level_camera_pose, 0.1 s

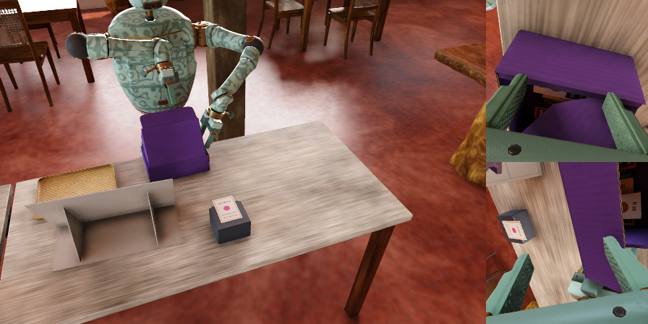R -272 733 1264, 21 82 -53, -29 57 77, 75. L -158 919 1271, -39 91 -14, 37 1 -93, 80. Base. Camera 1020, 1 63 77, 100 -1 0
R432683566521582447471557577075 L460730568461591486537501407080 B500500500

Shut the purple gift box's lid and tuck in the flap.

R432685565522582447470557576075 L460732568460591486536501407080
